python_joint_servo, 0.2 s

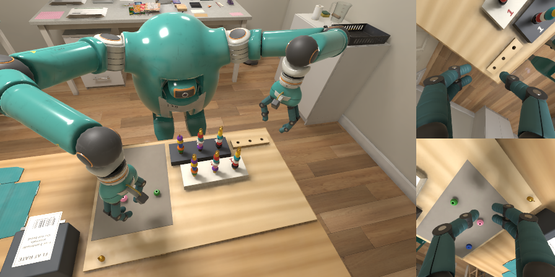R joints 122 66 -89 89 105 -84 92, 569 -208 101, 0 0 -100, 72 -70 0, 22, tips 0 -20 145, 12 19 147, -12 19 146. L joints 109 88 -58 121 -71 99 -83, 419 260 172, 0 1 -100, -82 -58 -1, 50, tips 0 34 145, 12 -33 147, -12 -33 147. Torso joints 378. Base. Camera 840 -95 622, -65 20 -74, 24 97 5
right.servo_j([2.135, 1.151, -1.560, 1.549, 1.826, -1.467, 1.604])
right.gripper.move(0.022)
right.move_thumb(0.000, -0.020, 0.145)
right.move_index(0.012, 0.019, 0.147)
right.move_middle(-0.012, 0.019, 0.146)
left.servo_j([1.899, 1.540, -1.021, 2.120, -1.241, 1.733, -1.450])
left.gripper.move(0.050)
left.move_thumb(0.000, 0.034, 0.145)
left.move_index(0.012, -0.033, 0.147)
left.move_middle(-0.012, -0.033, 0.147)
torso.move(0.378)
base.move(0.000, 0.000, 0.000)

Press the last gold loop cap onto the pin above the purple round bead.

right.servo_j([2.087, 1.133, -1.587, 1.352, 1.820, -1.442, 1.440])
right.move_index(0.012, 0.019, 0.146)
left.servo_j([1.895, 1.539, -1.023, 2.120, -1.243, 1.731, -1.451])
left.gripper.move(0.049)
left.move_thumb(0.000, 0.033, 0.145)
left.move_index(0.012, -0.033, 0.146)
left.move_middle(-0.012, -0.032, 0.147)
torso.move(0.380)
